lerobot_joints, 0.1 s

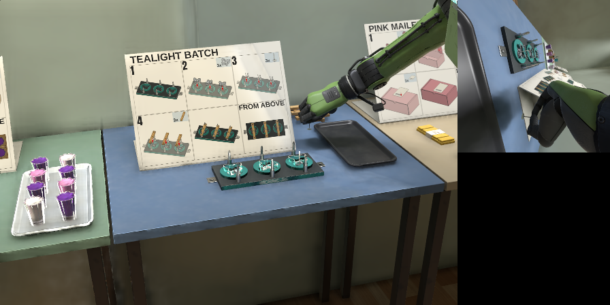R joints -33 58 65 21 4, 321 -611 58, 43 -53 -73, 79 61 3, 0, tips 18 39 107, 19 51 108, 6 43 73, -10 40 65. Torso joints 832. Base. Camera 340 800 648, 13 -89 -44, -99 -13 -3
{"j1.pos": -32.7, "j2.pos": 57.8, "j3.pos": 65.2, "j4.pos": 20.9, "j5.pos": 4.2, "grip.pos": 0, "thumb_x.pos": 17.7, "thumb_y.pos": 38.6, "thumb_z.pos": 106.7, "index_x.pos": 19.1, "index_y.pos": 51.4, "index_z.pos": 108.2, "middle_x.pos": 6.0, "middle_y.pos": 43.3, "middle_z.pos": 72.8, "ring_x.pos": -9.7, "ring_y.pos": 40.3, "ring_z.pos": 64.8, "t1.pos": 832.0, "forward.pos": 0.0, "left.pos": 0.0, "turn_left.pos": 0.0}

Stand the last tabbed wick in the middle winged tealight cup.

{"j1.pos": -36.5, "j2.pos": 61.7, "j3.pos": 73.0, "j4.pos": 18.9, "j5.pos": 3.1, "grip.pos": 0, "thumb_x.pos": 18.1, "thumb_y.pos": 40.0, "thumb_z.pos": 106.2, "index_x.pos": 19.0, "index_y.pos": 50.0, "index_z.pos": 107.4, "middle_x.pos": 5.8, "middle_y.pos": 43.3, "middle_z.pos": 72.7, "ring_x.pos": -9.7, "ring_y.pos": 40.3, "ring_z.pos": 65.2, "t1.pos": 832.0, "forward.pos": 0.0, "left.pos": 0.0, "turn_left.pos": 0.0}
